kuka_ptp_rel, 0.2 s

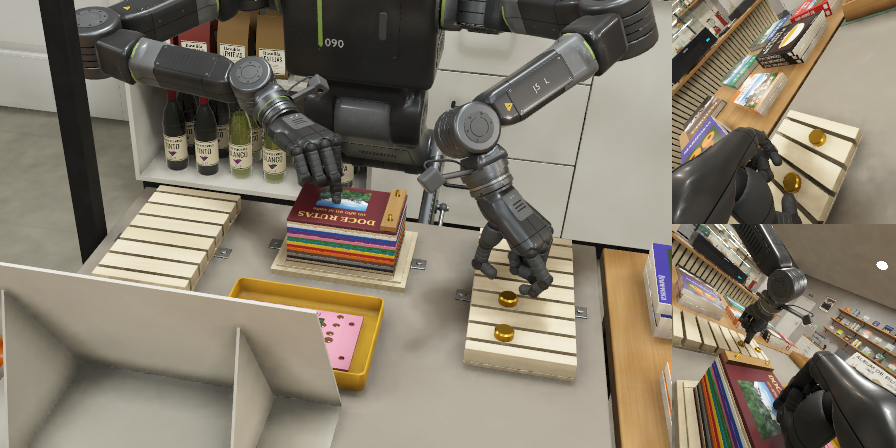R joints 89 35 -91 118 -157 37 -116, 501 60 890, 34 41 -85, 54 65 53, 0, tips 21 44 80, 18 46 124, 6 43 74, -10 40 66, -23 39 60. L joints 118 41 -122 90 69 -83 113, 592 327 842, 0 0 -100, -47 -88 0, 23, tips 16 -20 107, 17 -71 108, 6 -44 74, -10 -40 66, -22 -39 59. Torso joints 189. Camera 1547 304 1531, -82 -19 -54, -24 97 2

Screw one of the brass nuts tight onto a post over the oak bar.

L: PTP_REL {A1 -0.08, A2 0.13, A3 -0.02, A4 -0.06, A5 -0.11, A6 0.12, A7 -0.10}
L: GRIP(21.9)
L: SET_thumb({thumb_x 0.0, thumb_y 1.0, thumb_z 0.0})
L: SET_middle({middle_x 0.0, middle_y 0.0, middle_z -0.7})
L: SET_ring({ring_x -0.1, ring_y -0.5, ring_z -1.2})
